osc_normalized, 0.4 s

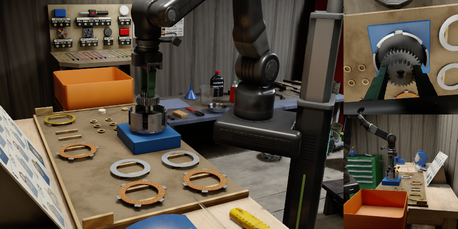R 288 392 1056, 0 0 -100, -77 63 0, 42. Base. Camera -251 1359 1357, 41 -86 -32, -90 -43 2

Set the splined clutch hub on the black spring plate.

[0.002, 0.004, -0.186, 0.000, 0.000, 0.000, 0.35, 0.000, 0.000, 0.000]
